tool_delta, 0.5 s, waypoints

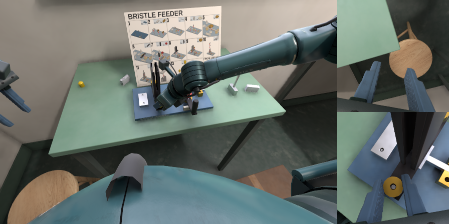R -33 395 377, -48 82 33, 57 0 82, 26. L -371 275 223, 0 100 0, -32 0 -95, 36. Base. Head -12 50. Camera 1256, 0 77 64, 100 0 0

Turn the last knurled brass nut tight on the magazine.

R503499499448502573474 L499501499499500500500 B500500500
